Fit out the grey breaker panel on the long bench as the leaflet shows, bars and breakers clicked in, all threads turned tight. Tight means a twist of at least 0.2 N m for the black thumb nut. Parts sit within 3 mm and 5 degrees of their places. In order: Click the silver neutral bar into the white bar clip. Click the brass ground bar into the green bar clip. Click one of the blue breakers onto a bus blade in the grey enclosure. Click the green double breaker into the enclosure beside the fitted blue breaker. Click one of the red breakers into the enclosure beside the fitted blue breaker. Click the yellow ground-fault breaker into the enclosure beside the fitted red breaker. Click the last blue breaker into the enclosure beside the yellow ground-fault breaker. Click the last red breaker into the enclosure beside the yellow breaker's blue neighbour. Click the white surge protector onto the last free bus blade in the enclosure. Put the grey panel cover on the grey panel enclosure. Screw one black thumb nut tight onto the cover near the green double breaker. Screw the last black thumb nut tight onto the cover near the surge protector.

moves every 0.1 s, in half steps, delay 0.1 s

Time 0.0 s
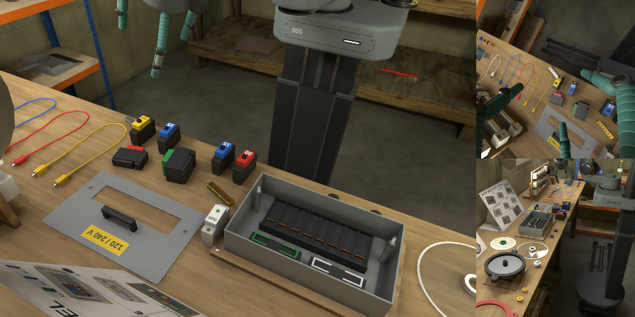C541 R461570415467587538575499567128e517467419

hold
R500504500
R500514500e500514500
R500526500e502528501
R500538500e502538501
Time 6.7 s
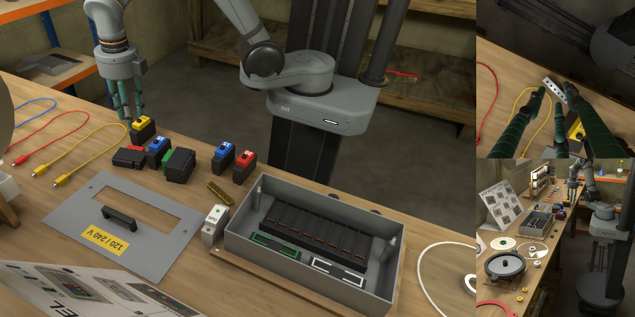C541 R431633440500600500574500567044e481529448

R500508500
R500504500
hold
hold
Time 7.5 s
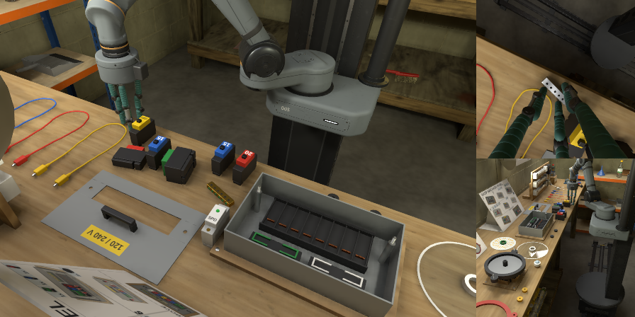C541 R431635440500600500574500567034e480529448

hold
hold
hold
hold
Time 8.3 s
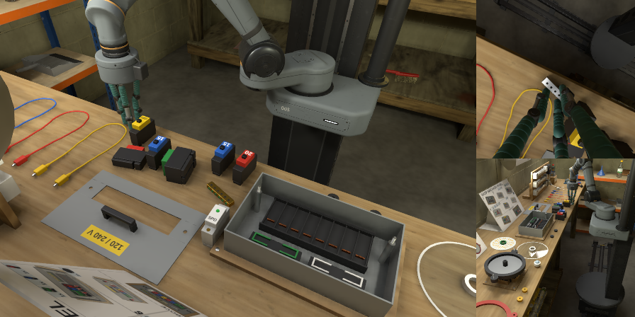C541 R431635440500600500574500567025e480529448

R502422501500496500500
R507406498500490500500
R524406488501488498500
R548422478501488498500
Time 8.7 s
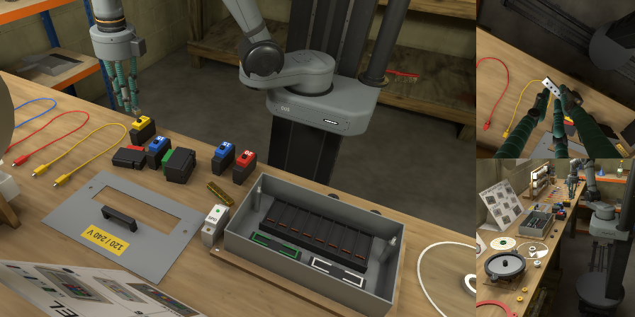C541 R432618440499600500571501571024e487525450

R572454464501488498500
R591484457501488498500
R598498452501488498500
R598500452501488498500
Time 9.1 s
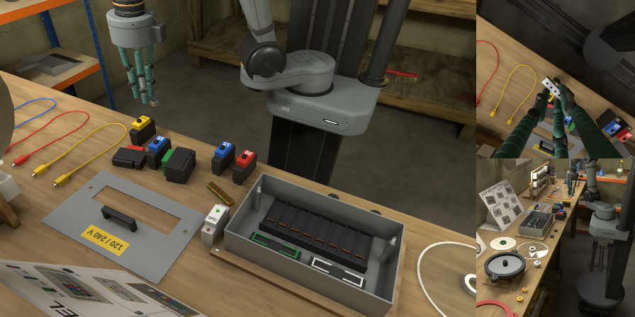C541 R448609432499600500564501577024e501520448

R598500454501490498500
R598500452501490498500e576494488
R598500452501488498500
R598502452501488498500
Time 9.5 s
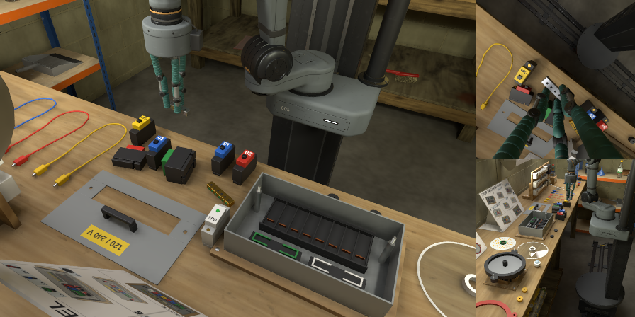C541 R469609422499600500558501582024e519518446

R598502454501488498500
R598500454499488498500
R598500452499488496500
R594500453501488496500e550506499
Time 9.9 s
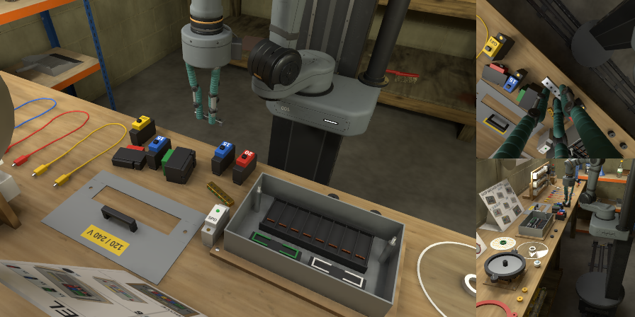C541 R490609412499600500550501586024e534518447

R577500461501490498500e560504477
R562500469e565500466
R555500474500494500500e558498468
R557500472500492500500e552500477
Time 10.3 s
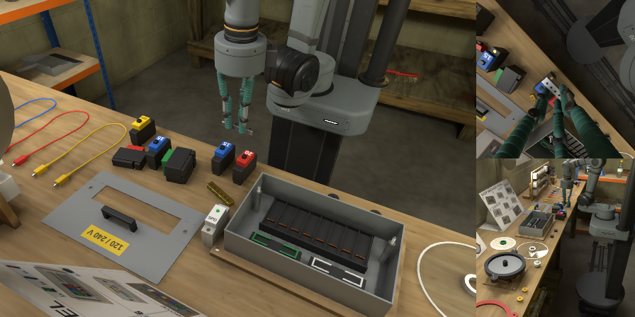C541 R506609404500600500545500589024e547519444

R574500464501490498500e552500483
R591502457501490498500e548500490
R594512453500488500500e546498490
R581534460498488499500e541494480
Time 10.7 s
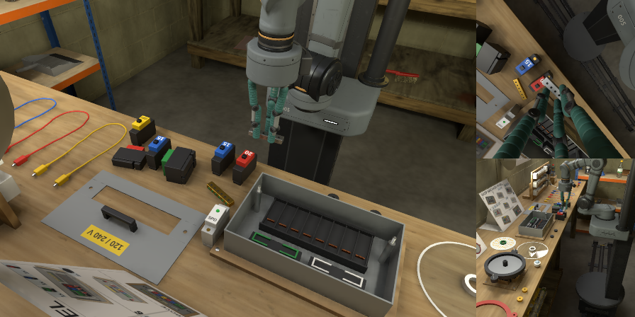C541 R523610396500600501538500592024e558519440

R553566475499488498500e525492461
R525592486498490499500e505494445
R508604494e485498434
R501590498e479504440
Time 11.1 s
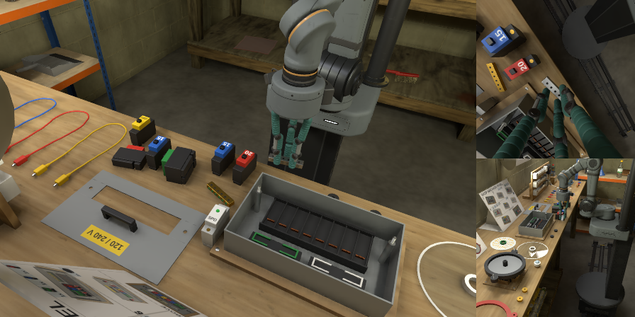C541 R533626391501600500531499595024e563518431

R498550501e487506465
R498516501499500502519e497504489
Re501502498
hold
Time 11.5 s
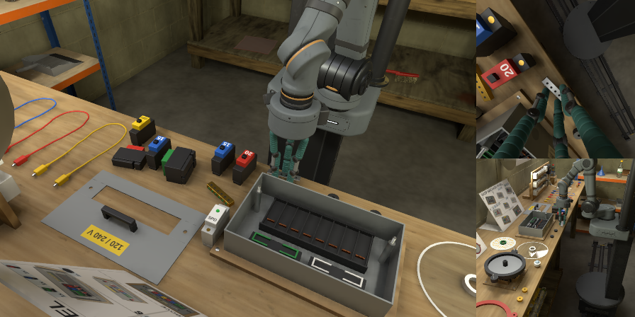C541 R533635391500600500531500595029e560518423

hold
hold
hold
R500502500
hold
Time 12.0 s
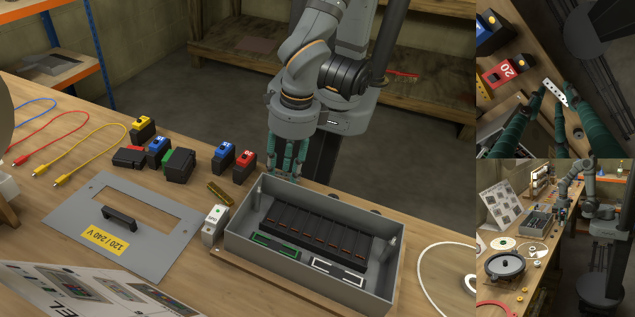C541 R533635391500600500531500595044e560519423

hold
hold
R500488500
R500476500502500499512
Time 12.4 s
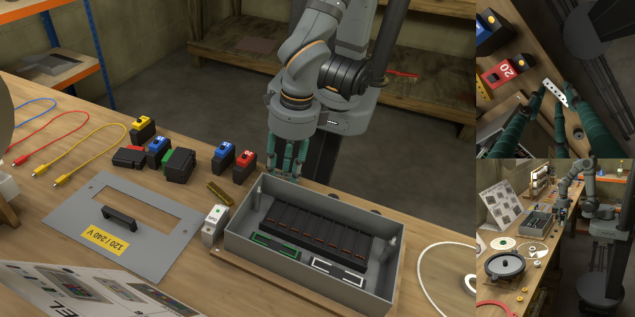C541 R533635391500600500531500595044e560519423

R500470500514500495500e501504488
R500472500527500491524
R499476498536500489500
R497480497537500487525
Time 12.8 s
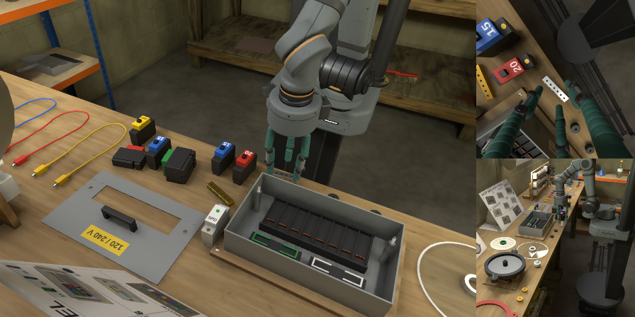C541 R533629391504599513531486594059e560519420

R497480495537500487500
R500480494536500489520
R500482494536500489500
R497484495535500487521
